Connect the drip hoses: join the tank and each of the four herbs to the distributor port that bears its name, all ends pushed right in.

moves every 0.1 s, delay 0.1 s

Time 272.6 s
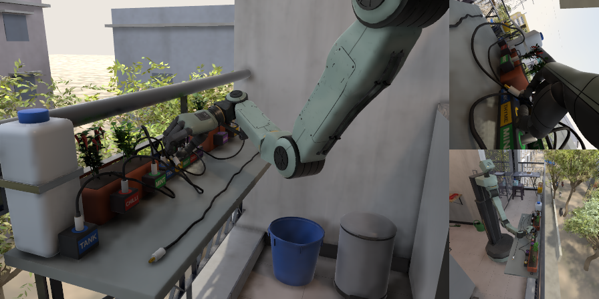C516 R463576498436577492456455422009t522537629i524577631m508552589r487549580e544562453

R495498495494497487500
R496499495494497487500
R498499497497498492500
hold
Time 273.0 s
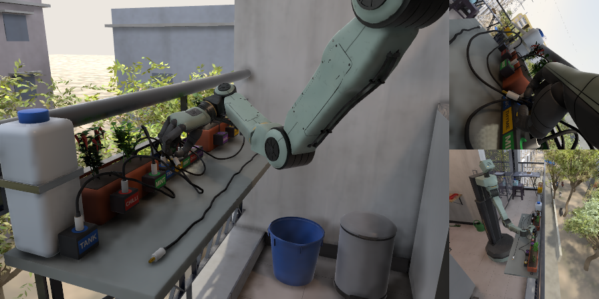C516 R462576496452586482451457424008t522537629i524577631m508552589r487549580e539558457

hold
R502502497500500500500
R504504495
R505505494
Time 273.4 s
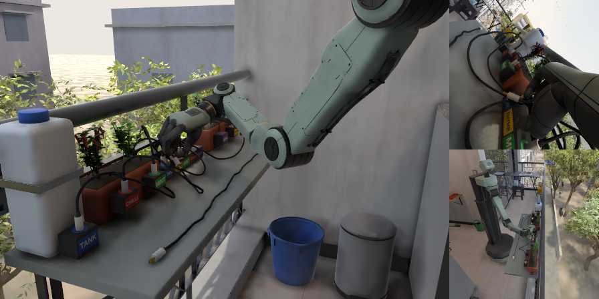C516 R463577495453586482451458424009t522537629i524577630m508552589r487549580e539558457

R505505493m500501501
R503505493
R502504495
R501502498
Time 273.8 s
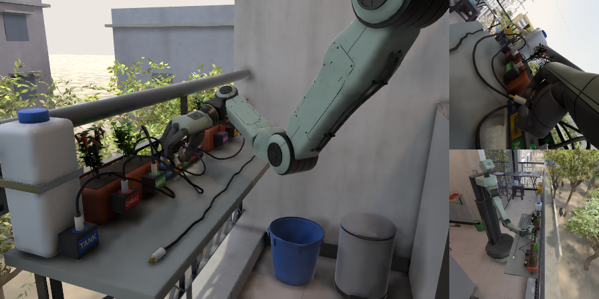C516 R465579492453586482451458424009t522536629i524577631m508553590r487549580e541560454

Rm500500499
hold
hold
R499501500
Rt500501500i500498500
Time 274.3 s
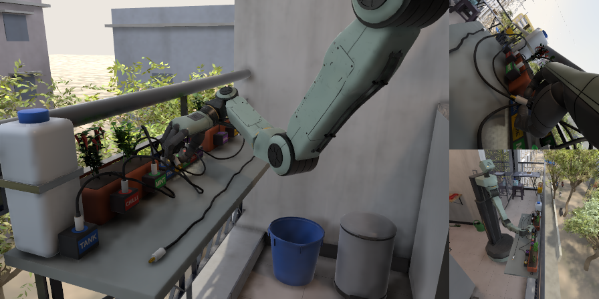C516 R465579492453586482451458424009t522536629i524577631m508553589r487549580e541561454

Rt500504500i500495500
hold
Rt500503500i500495500
Ri500495500
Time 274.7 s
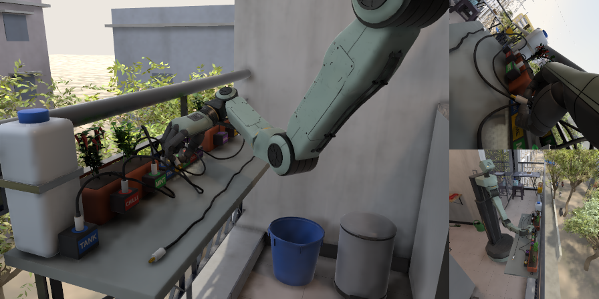C516 R465579492453586482451458424004t522540629i524572631m508553589r487549580e541561454

Rt500501500i501495500
Rt501501498i501497498
Rt501508495i501492495m500500497r500500497
Rt502515492i502487492m500500496r500500496
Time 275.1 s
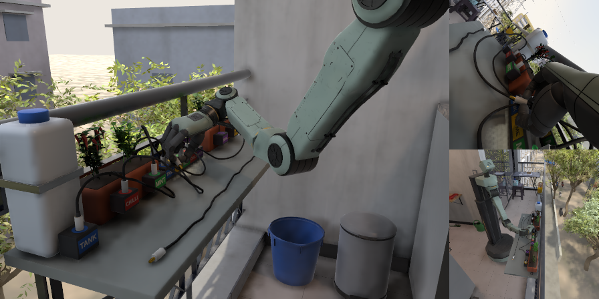C516 R465579492453586482451458424002t522540629i525569630m508553589r487549579e541561454

Rt502516492i503486492m500500496
Rt502517492i503485492m500500496r500500497
Rm500500496r500500497
Rm500500496r500500497
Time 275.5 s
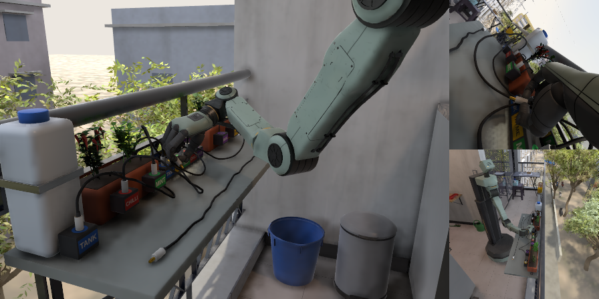C516 R465579492453586482451458424000t522542627i526568630m508553584r487549575e541561454

Ri502484491m500500496r500501497
Rm500500496r500501497
hold
R503496500504502503500t504517492m500501497r500501497
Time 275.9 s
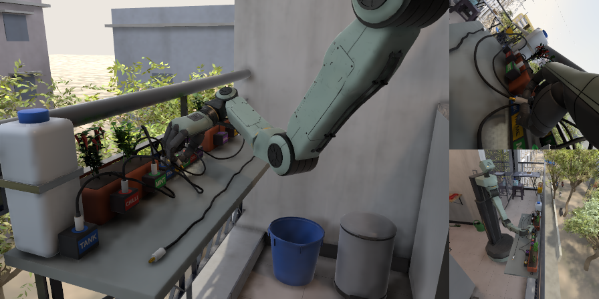C516 R465579492453586482451458424000t521542628i526567630m508553578r487550571e541561454

R505492501509504507500
R506491502511505509500
R505492503511505509500r500501499
R505493504511505509500
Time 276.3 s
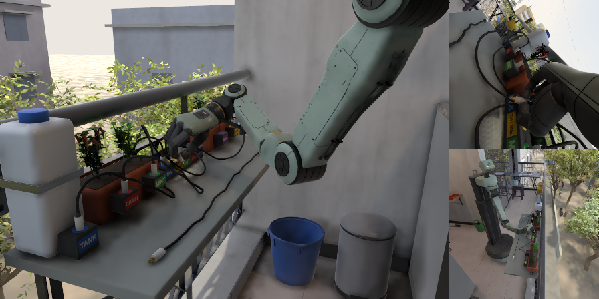C516 R466576493444583496450463422000t522542628i526567630m508554576r487551568e544564450

R504494504511504510500
R503495503511504510500
R503496503512504509500
R502496504512504509500
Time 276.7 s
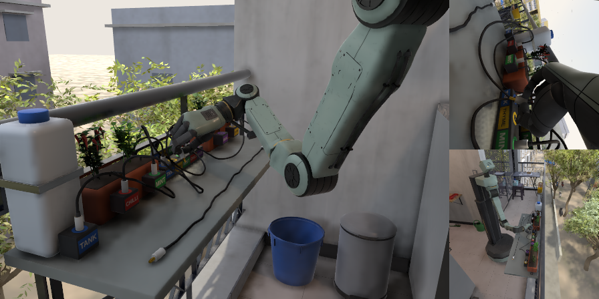C516 R467573496433573514450469419000t522542628i526567630m508554576r487551568e549569443

R501497504511503510500
R500497505511503510500
R499497505511503510500
R498497505511503510500
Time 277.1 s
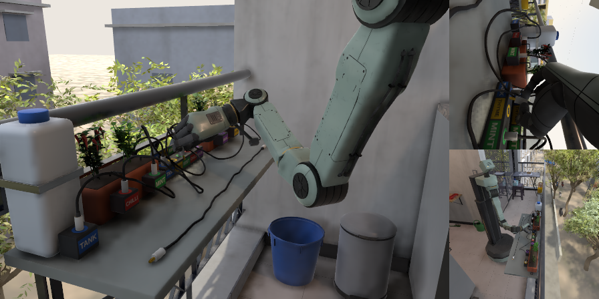C516 R467571498423557530450477417000t522542628i526567630m508554576r487551568e554573435

R496498505512503510500
R494500504512502510500
R491501504511502510500
R488501505509501508500
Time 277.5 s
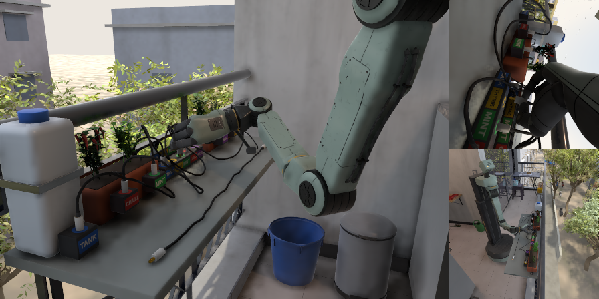C516 R465570501418541540450483415000t522542628i526567630m508554576r487551568e556575431

R486501505506501506500
R490501504503501503500
Rt505517492
hold
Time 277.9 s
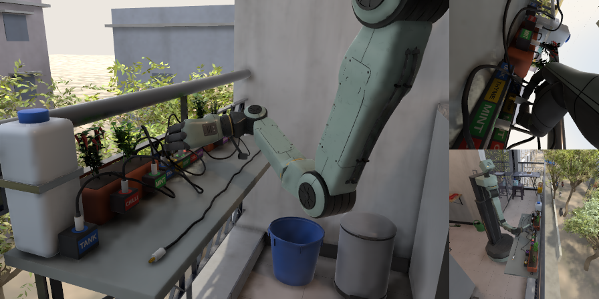C516 R460570503416531544450486415000t522542628i526567630m508554576r487551568e555575429

hold
hold
R500503500
R500505500
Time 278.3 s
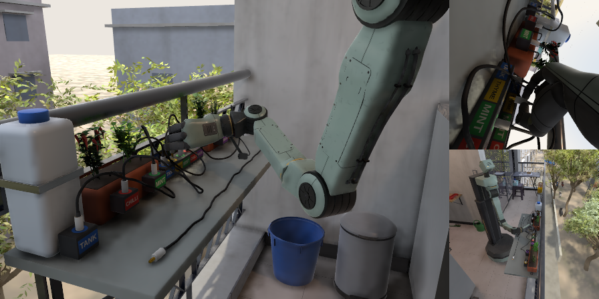C516 R460570503416531544450486415000t523542628i526568630m508554576r487551568e555575429

R500505500
R500504500
R500504500
R500504500
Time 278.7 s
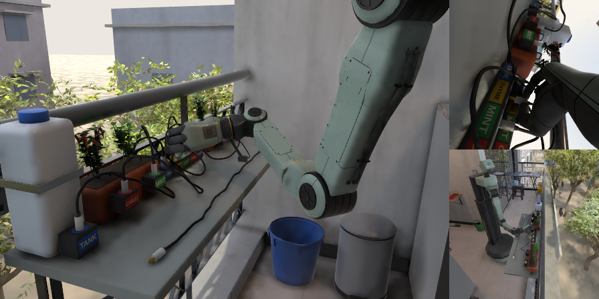C516 R460572503416531544450486415000t523542628i526568630m508554576r487551568e555575429

R500504500t502518491i502483490
R500503500
R500503500
hold
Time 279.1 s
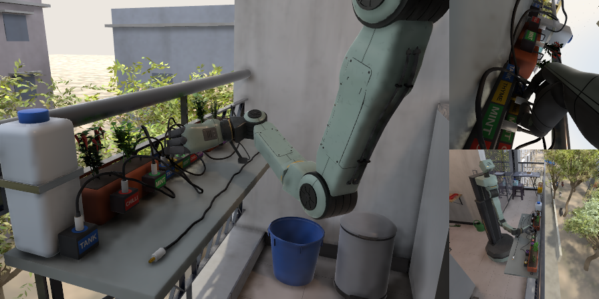C516 R460573503416531544450486415000t521542628i525568630m508554576r487551568e555575429

hold
R500503501
R500505500
R501505500497499496500
R502506500495498492500
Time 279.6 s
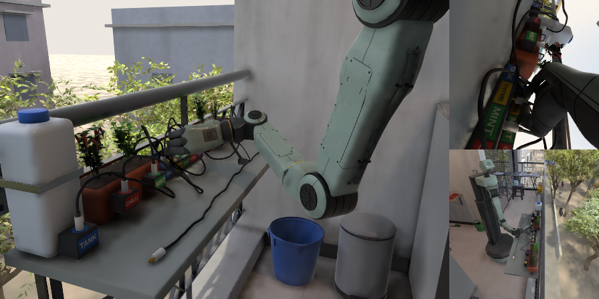C516 R460574503416532544450486415000t520543628i525568630m508554576r487551568e556575429

R502505500496496494500
R501504500498494498500
R501504501499494499500
R501505501500494499500
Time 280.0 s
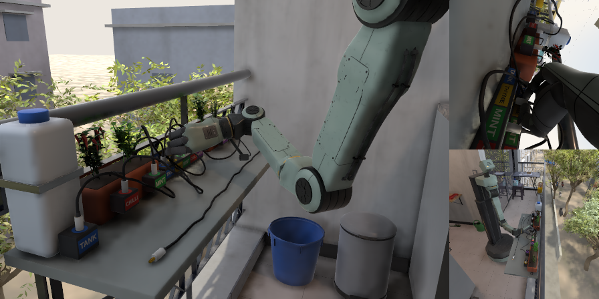C516 R461575502415540536455485412000t519543628i525568630m508554576r487551568e554573434

hold
hold
hold
R500503500t505516492i503484491m500500501
R500502500t504509496i502492496m500499506r500498505
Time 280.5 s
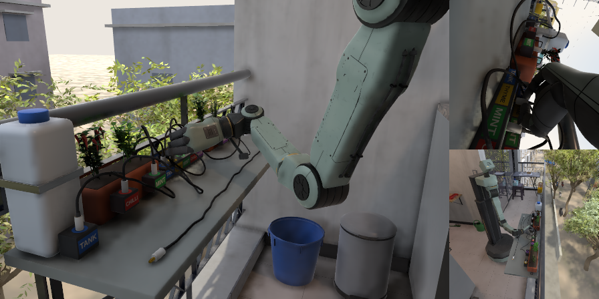C516 R461575502415540534458485410000t519543628i525568630m508554576r487551568e553573435

R500500501501500499500t503500499i499502499m500498509r500499506
R499498502502500499500t503497500i499505500m500500507r500497509
R497494502502501499500t502497501i498505500m500500507r500499508
R496490502503502499500t502497501i499504500m500500505
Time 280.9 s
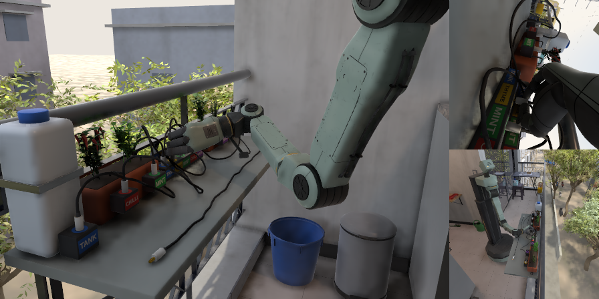C516 R461575502415540534458487410001t521542628i524571630m508552584r487549574e553573436

R497491502503501499500
R498494501502501499500t500499500i500500501
Rt499500500i500500501
R500499500i500499500
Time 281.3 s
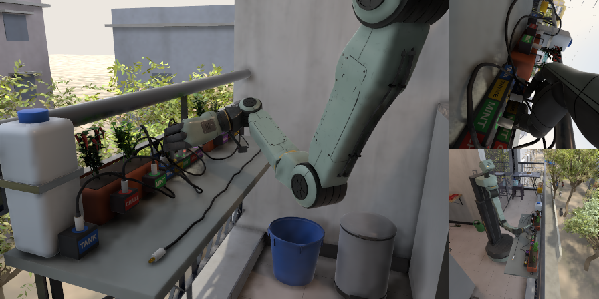C516 R460572503416540537456491411005t523539629i524574630m508552589r487549580e552573436

hold
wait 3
R501500499
R503501498t500501500i500498500
Rt500504500i501495500
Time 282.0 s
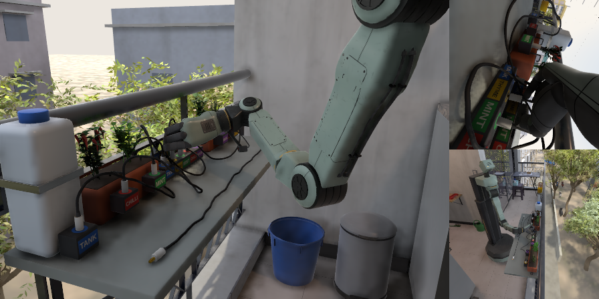C516 R460571503417540538455491411004t522539629i524573631m508552589r487549580e552573436

R501500499t500504500
Rt500504500i501495500
Rt500503500i500495500
Rt500503500i500495500
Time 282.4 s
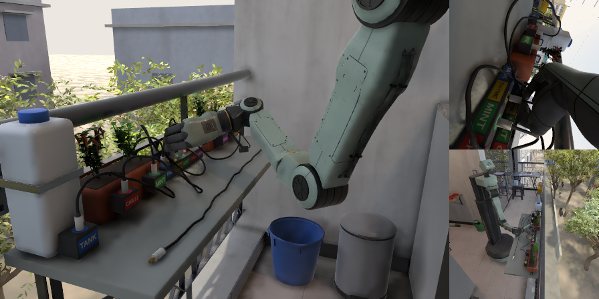C516 R460571503417540538455491411000t522543629i525568631m508552589r487549580e553573435

Rt501504497i501495497
Rt503518490i504483489m500500497r500500497
Rt504528481i506474480m500500496r500500496
Rt505531478i507472478m500500496
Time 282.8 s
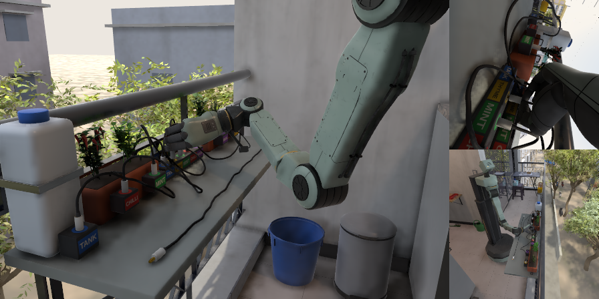C516 R460571503417540538455491411000t522545628i525565630m508553586r487549577e553573435

Rm500500496r500500497
Rm500500496r500500497
Rt506529480m500500496r500500497
Rm500500496r500501497
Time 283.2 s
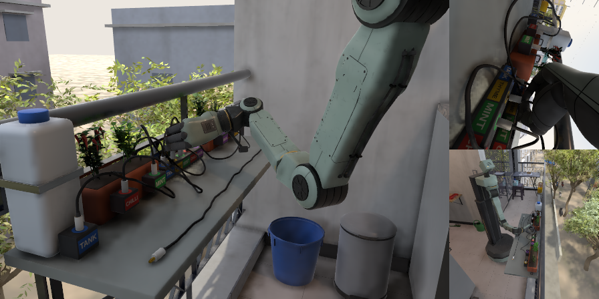C516 R460571503416540538455491411000t522546628i525565630m508553582r487549574e553573435

Rm500500496r500501497
hold
R499501500502500499500m500501497r500501497
R498502501504501499500
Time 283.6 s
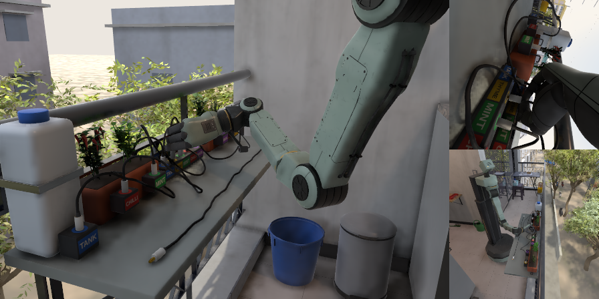C516 R460571503417540538455491411000t522547628i525565630m508553578r487550570e553573435

R499503501
R500504500r500501498
R500507501
R500510501
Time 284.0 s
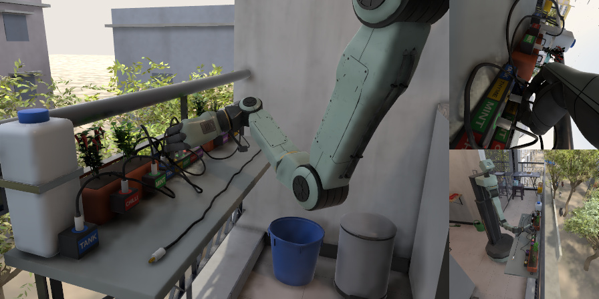C516 R460571503417539540455494411000t522547628i525565630m508554576r487551568e553573434

R500513501
R500516501
R500519501500498499500
R500522501500496499500
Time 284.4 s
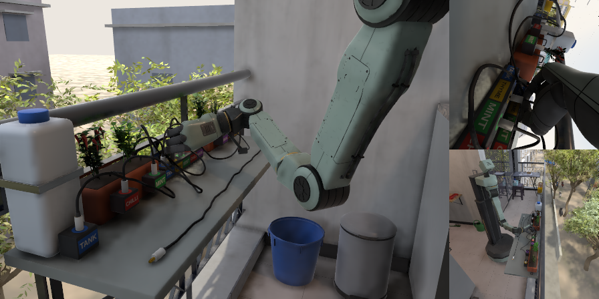C516 R460573503417538540455494411000t520547627i525565630m508554576r487552567e553573434

R500523502500495499500
R501524501500496498500
R501525501499497498500
hold
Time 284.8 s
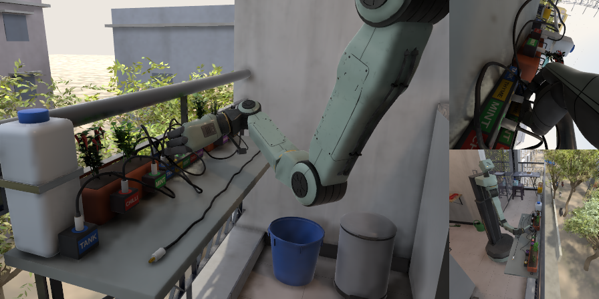C516 R459574503414538535461495408000t519547627i525566630m508554576r487552567e552572437

R501525500500500499500
hold
hold
R500515500t508527483i507472481
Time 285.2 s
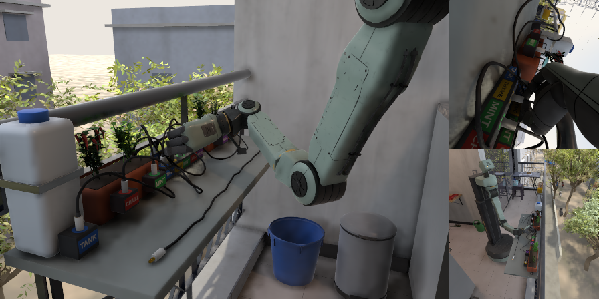C516 R459574503414538534461494408000t519548627i525566630m508554576r487552567e552572437

R500507500t507523486i505475484
R500500500t507521487i505477485
R501495500t506520489i505478487
R501495500t505519489i504480487
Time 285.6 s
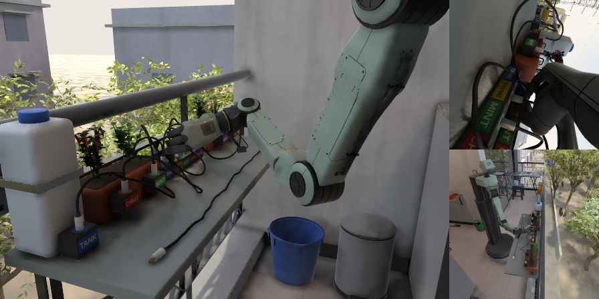C516 R459573503415540534461494408000t520547627i525565630m508554576r487552567e551572438

Rt505519490i504481488
Rt504513493i503488492m500500503r500499503
R500497499t502500498i500500497m500499507r500498506
Rt502492501i499510500m500497510r500496509
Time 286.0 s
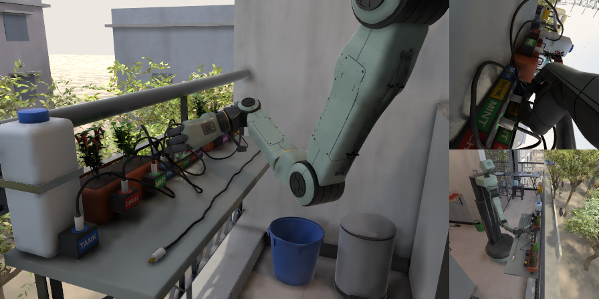C516 R459573503414539534461494408000t521546628i525565630m508553578r487551569e552572437

Rt501491501i499511500m499499510r500497508
Rt500492501i499510501r500500507
Rt499497501i499504501
Rm500501501r500501502
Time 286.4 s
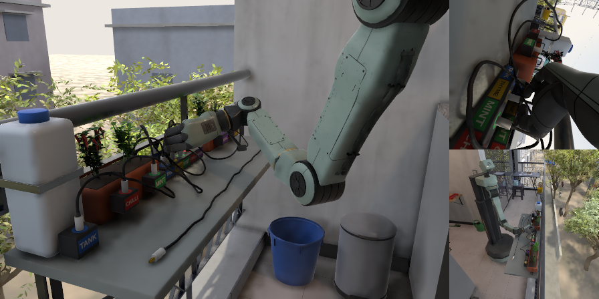C516 R459572503414539534461495408007t523537628i524575630m508552589r487548579e552572437

R501501500
Rt500499500
hold
hold
R512499495t500497500i499502500
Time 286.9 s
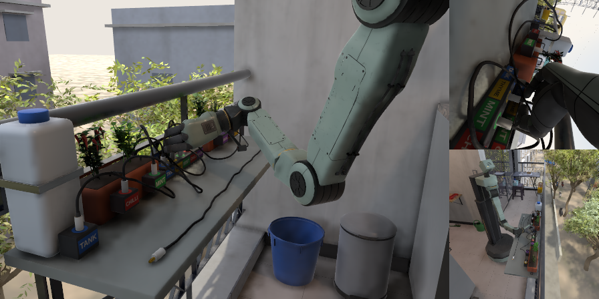C516 R460572503414539534461495408007t522538629i523576631m508552589r487549580e552572437

R524497491500500499500t500496500i499503500
R522497491498504497500t500494500i499505500
R514498494496508494500t500493500i499507500
R510498495495510492500t500494500
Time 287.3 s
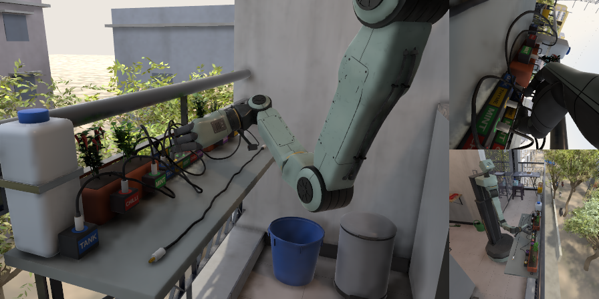C516 R468571499419544538455494411017t522531628i523582631m508553589r487549580e555574432

R510498495494511491500t500499500i500501499
R511497495493512491500t501498500i500502499
R512497495493512491500t500495500i499505500
R512497496493512492500t499491505i498509505
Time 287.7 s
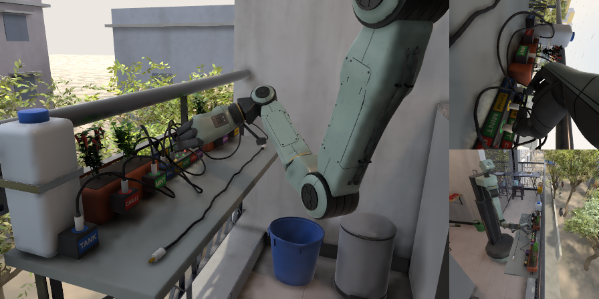C516 R473571498431557545441493419021t522528628i522585630m508553589r487549580e556576429

R511497496492512492500t495489511i497510510
R511497496491512492500t496490515i498510514
R511496496491512493500t499491514i499508514
R511496495491512493500t502492508i500505508
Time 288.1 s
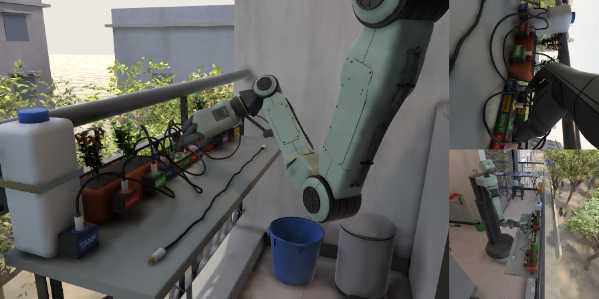C516 R479570496448570548426492433041t518515642i519599644m508553589r487549580e557576426

R511496496491512494500t502495504i500505504
R510495497490511494500t502496501i500504501
R509494497490511495500t501497501
R508494498490512495500t499498500
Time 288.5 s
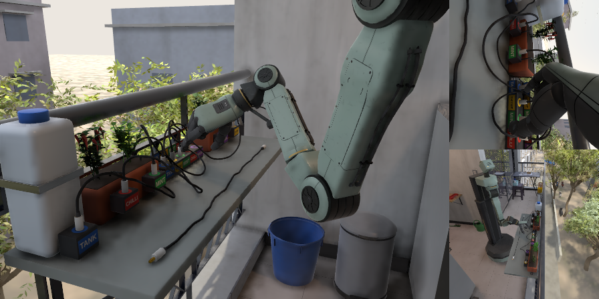C516 R484568494463581545415490448052t521508649i519605650m508553589r487549580e556576427

R507493498490512496500
R506491498489511496500
R505491498489511497500
R504490499489511497500
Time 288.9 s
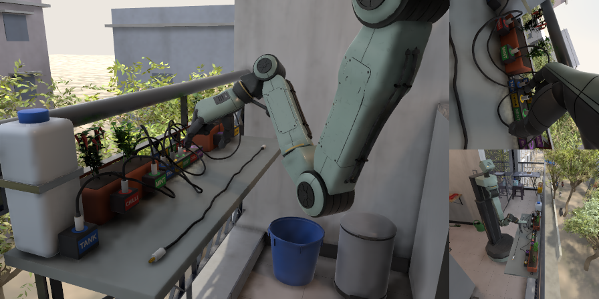C516 R488565493476590537407489466053t520507649i519606650m508553589r487549580e554575430

R504490499489511498500
R503489500489511499500
R502490500489512499500
R502491500489512499500
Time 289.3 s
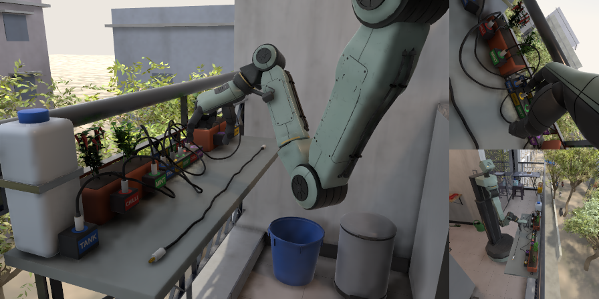C516 R490560492485596523402487488053t519507649i519606650m508553589r487549580e552572436

R501492500490511500500
R501493500489511500500
R501494501489511501500
R500495501491510502500
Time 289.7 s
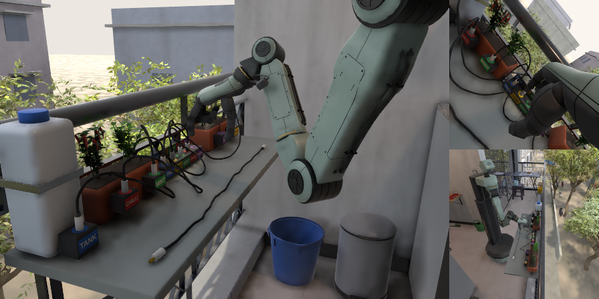C516 R491558492487599511401487505053t519507649i519606650m508553589r487549580e551571439

R500497500492508501500
R500498500495504501500
hold
hold
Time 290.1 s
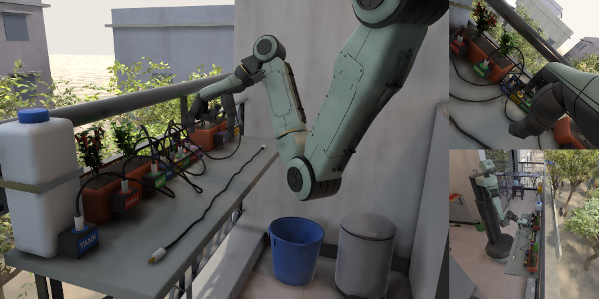C516 R490556492486599502402486515053t519507649i519606650m508553589r487549580e551570441

hold
R507495510503502502500t500504500i500497500
R515489523506504504500t500506497i500494496
R522488534508505505500t500509490i500491490
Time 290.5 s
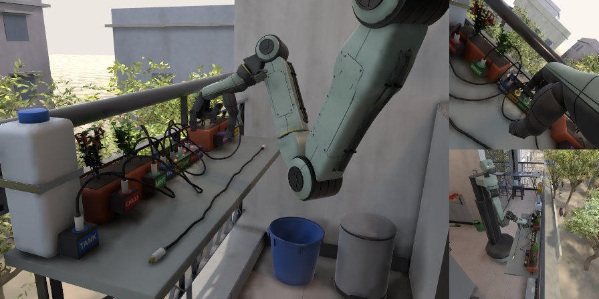C516 R492555495484599506403483517050t520509649i519604650m508553589r487549580e551570441

R526490541508505504500t502511484i502491486
R527493544507505503500t502509484i502491485
R527495544507505502500t502508490i502491491
R528497544507505501500t501508496i502491496
